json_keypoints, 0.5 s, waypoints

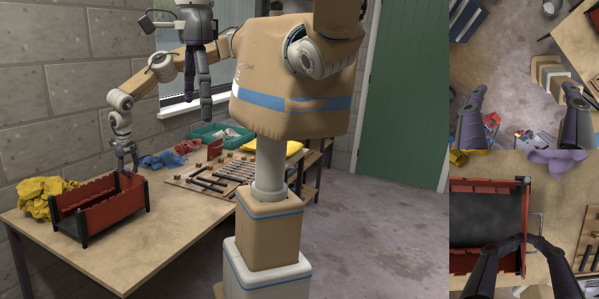R 448 -332 139, -6 -6 -100, -77 -63 9, 0, tips 0 -6 145, 0 6 146. L 321 361 559, 0 0 -100, 0 -100 0, 126, tips 0 75 146, 0 -74 147. Base. Camera 432 899 672, -27 -90 -34, -96 28 1
{"right": {"points": [455.7, -324.8, 258.7, 455.7, -326.1, 138.3, 440.3, -338.7, 140.1], "thumb": [0.0, -5.9, 144.8], "index": [0.0, 6.1, 145.7]}, "left": {"points": [320.9, 361.3, 679.3, 320.7, 288.4, 559.2, 320.7, 434.5, 559.3], "thumb": [0.0, 74.6, 146.0], "index": [0.0, -74.0, 146.6]}, "base": [0.0, 0.0, 0.000]}

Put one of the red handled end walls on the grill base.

{"right": {"points": [455.2, -324.5, 240.7, 455.7, -326.1, 120.3, 440.3, -338.7, 122.1], "thumb": [0.0, 28.1, 120.8], "index": [0.0, -41.9, 96.7]}, "left": {"points": [321.1, 360.8, 679.4, 320.9, 287.9, 559.3, 321.0, 434.0, 559.5]}, "base": [-0.1, -0.1, 0.000]}
